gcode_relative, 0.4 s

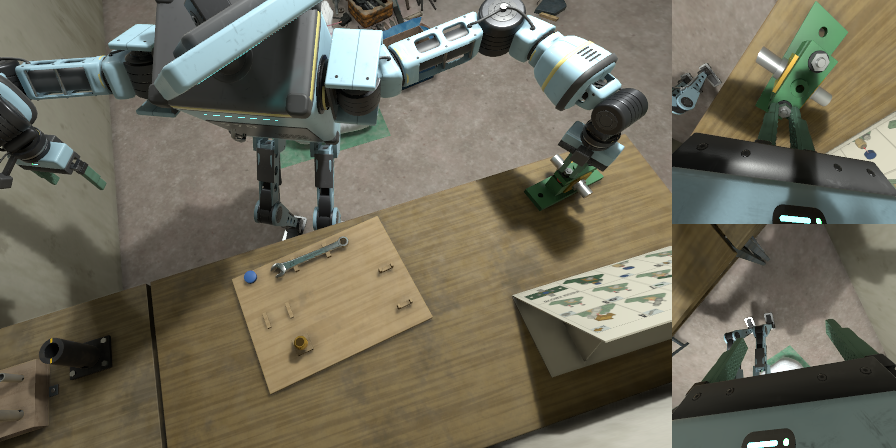R 353 -356 247, 0 0 -100, 0 -100 0, 110. L 110 773 111, 1 0 -100, 57 82 0, 16. Base. Camera 705 358 973, -40 -14 -91, -16 98 -8

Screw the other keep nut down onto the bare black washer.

T2 G91 G1 X-0.6 Y0.5 Z-0.2 A0.4 B0.2 C-50.0 S9.2
